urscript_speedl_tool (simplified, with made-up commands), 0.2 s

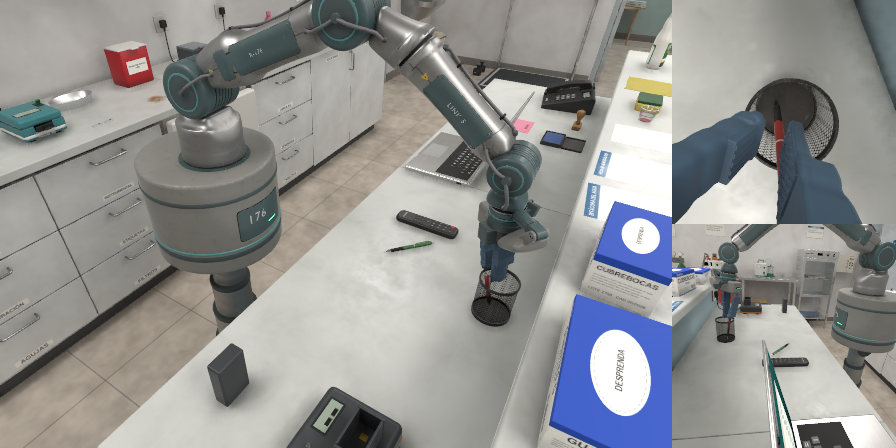R 328 599 649, 11 99 3, 24 0 -97, 17. Camera 1613, 0 59 81, 100 0 0

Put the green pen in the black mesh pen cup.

speedl(in_tool([-0.002, -0.004, 0.002, 0.00, 0.00, 0.00]), a=5)
rq_move(190)
